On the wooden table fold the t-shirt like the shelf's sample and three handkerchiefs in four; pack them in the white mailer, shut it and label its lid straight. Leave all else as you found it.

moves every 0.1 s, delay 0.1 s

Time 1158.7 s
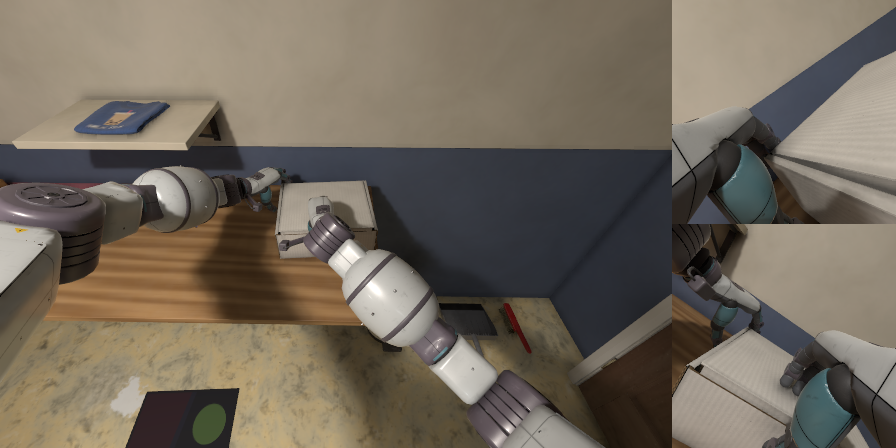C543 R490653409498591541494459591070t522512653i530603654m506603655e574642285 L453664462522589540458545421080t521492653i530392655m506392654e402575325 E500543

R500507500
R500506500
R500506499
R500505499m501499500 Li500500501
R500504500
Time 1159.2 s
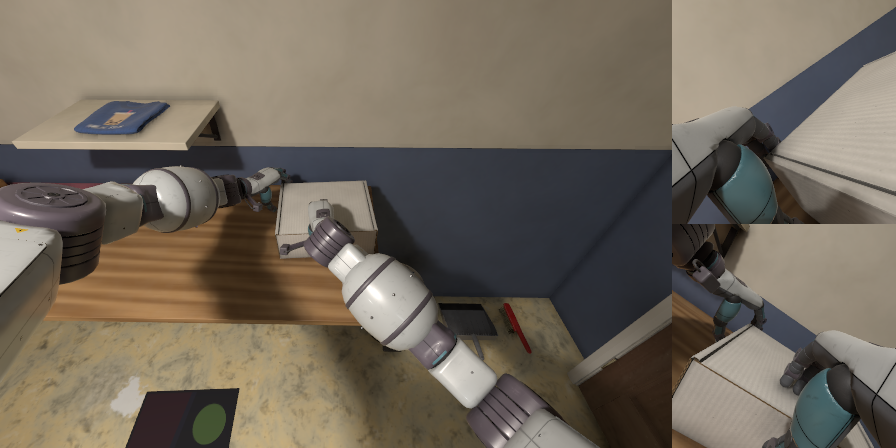C543 R490656409498591541494459591071t522512653i530603654m506603654e574642284 L453664462522589540458545421080t521492653i530392654m506392654e402575325 E500543

Li500500501
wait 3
R500498500m500499500 L499498501
R500495500 L498495502
R500490500e504496505 L497490503
R501488500m499500500 L496488503500500501500
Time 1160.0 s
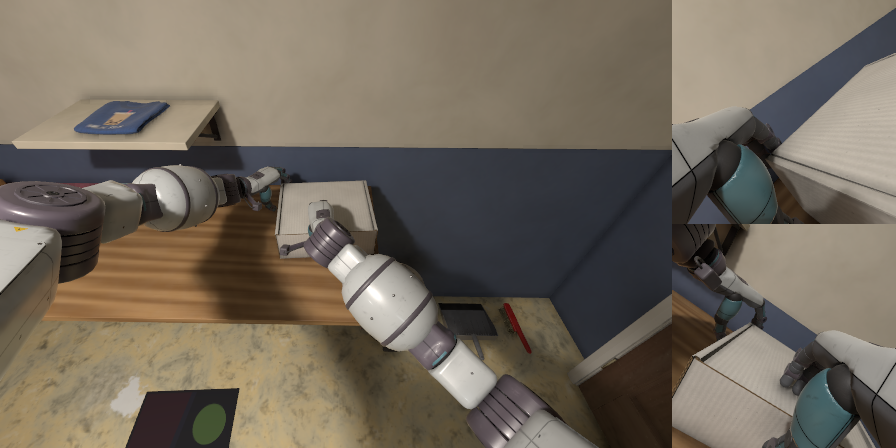C543 R490655409498591541494459591070t522512653i530603654m506603654e574642284 L452663463522589540458545421080t521492653i530392655m506392654e402573325 E500543

R502487500m499501500 L495487502
R501488499 L495486501
R501488499 L494486501
R501489499 L494487501
R502491500 L495489501
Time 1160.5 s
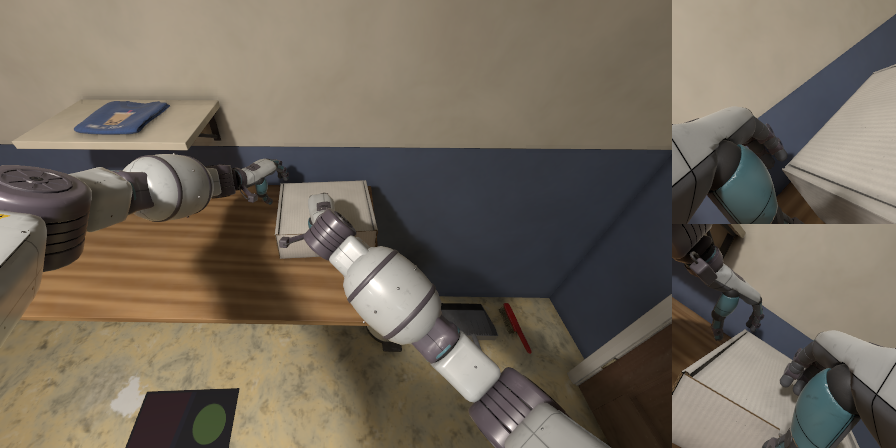C543 R490648409498591541494459591071t522512653i530603654m505603654e575640286 L449655464521589540458545421080t521492653i530392655m506392654e399567326 E500543

R502493500 L496493500
R501497500 L498497500
hold
hold
R500500500 L500500500
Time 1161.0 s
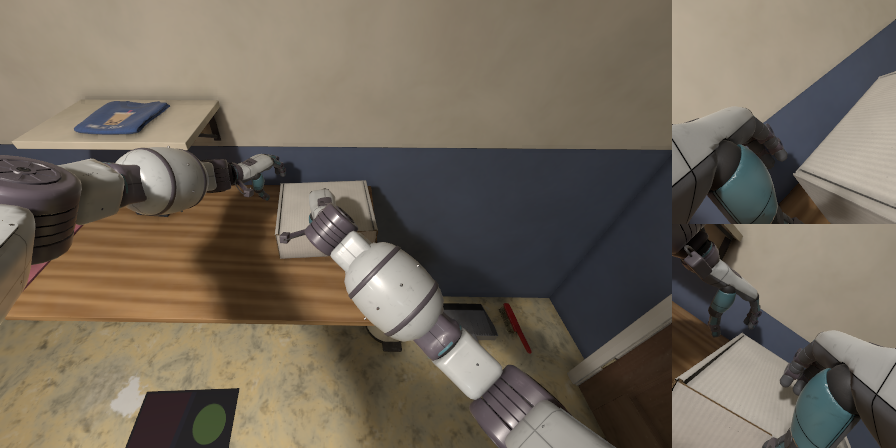C543 R491646409498591540494459591071t522512653i530603654m505603654e575640287 L448653464521589540457545421080t521492653i530392655m506392654e398565326 E500543

R501499500t500502500i500498500m500498500 L499500498t500498500m500502500
R507494499500498501500t500505500i500494500m500495500 L495499491502499499500t500494500i500504500m500505500
R515489499500497501500t500509500i500491500m500492500 L490499483505497498500t500491500i500508500m500509500
R522486498501496500500t499511500i500489500m500490500 L486498476507496498500t500489500i500510500m500511500
R524483497501495500500t499511500i500494500m500489500e531492500 L484496474507496498500t500489500i500511500m500511500
R527483498501495500500t500503500i500495500m500495500e534489500 L482495475508496497500t500490500i500511500m500511500
